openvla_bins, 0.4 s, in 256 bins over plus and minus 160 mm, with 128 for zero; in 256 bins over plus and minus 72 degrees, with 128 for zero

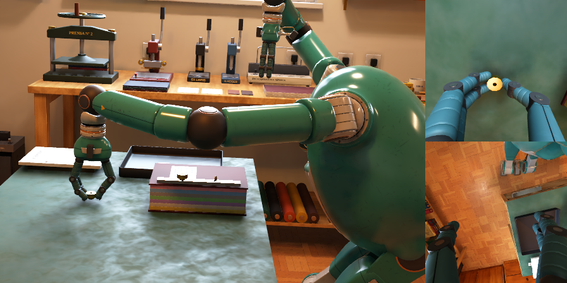R 177 -226 1936, -5 97 25, -22 23 -95, 126, tips 0 -75 146, 12 74 147, -12 74 147. L -298 127 1509, -7 97 25, 100 6 2, 15, tips 0 16 145, 12 -16 146, -12 -16 147. Base. Camera 538, 5 -97 -25

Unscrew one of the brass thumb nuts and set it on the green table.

128 128 128 128 128 128 255 128 128 128 128 128 128 128 128 128 128 129 128 128 128 128 42 128 138 131 128 121 130 128 120 130 128 128 128
